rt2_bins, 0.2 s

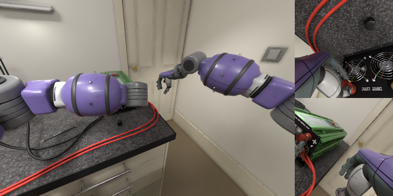R 709 -86 127, 23 10 -97, 81 53 25, 29, tips 15 25 124, 24 70 126, 6 69 125, -10 40 66. L 660 77 116, 92 40 1, -19 43 88, 14, tips 17 -32 123, 23 -60 125, 5 -60 124, -10 -41 58. Base. Head 0 29. Camera 201 0 348, 88 0 -48, 0 -100 0

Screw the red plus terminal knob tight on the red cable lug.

0 128 128 128 128 128 128 177 128 128 128 128 128 128 128 128 128 128 128 128 128 128 127 205 161 134 255 128 128 128 128 128 128 128 128 128 128 127 127 128 128 128 128 128
